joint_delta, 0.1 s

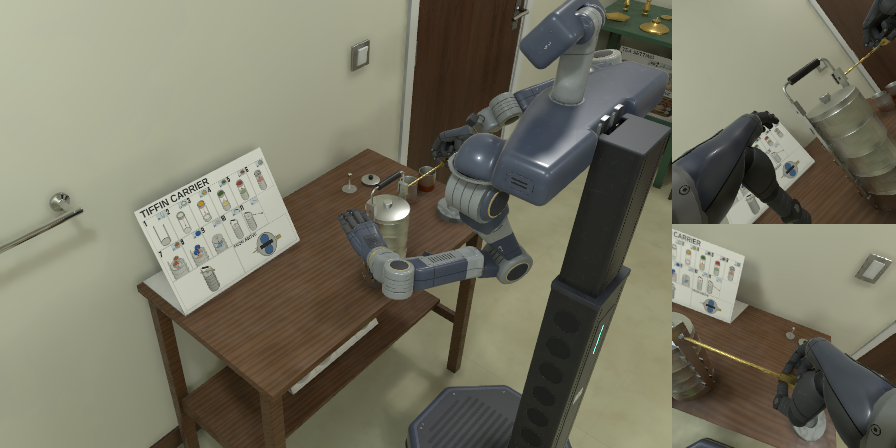R joints 74 87 -109 132 41 -49 86, 391 -156 248, 1 35 -94, 100 -5 -1, 3, tips 18 34 106, 18 59 107, 7 45 62, -10 43 56, -22 42 51. L joints 84 -27 -19 122 71 -95 -84, 361 225 222, 60 -29 -74, -67 32 -67, 96, tips 15 28 114, 21 -121 115, 4 -122 116, -13 -122 112, -28 -118 91. Torso joints 663. Base. Camera -430 1183 1255, 53 -58 -62, -74 -67 0

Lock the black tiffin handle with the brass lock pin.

R501503500498505507493497t501508496i502491495m500499501r500500501l500500500 Lm500500500r500500500l501500500 B500500500
